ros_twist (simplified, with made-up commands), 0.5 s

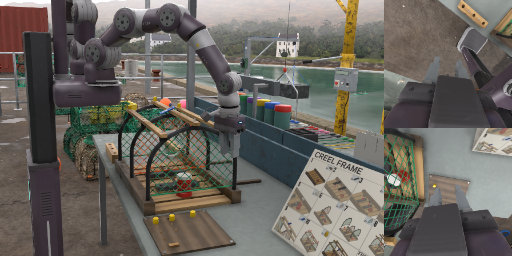R 386 -544 252, 8 4 -100, 26 -96 -2, 36. L 37 468 470, 0 1 -100, 25 -97 -1, 40. Base. Camera -242 -1592 591, 41 88 -21, 91 -42 2

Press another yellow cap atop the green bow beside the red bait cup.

right_twist: {linear: {x: -0.197, y: -0.020, z: -0.174}, angular: {x: 0.05, y: -0.13, z: 0.26}}
right_gripper: {position: 0.036}
left_twist: {linear: {x: 0.000, y: -0.001, z: 0.000}, angular: {x: 0.00, y: 0.00, z: 0.00}}
left_gripper: {position: 0.040}
cmd_vel: {linear: {x: 0.000, y: 0.000}, angular: {z: 0.000}}
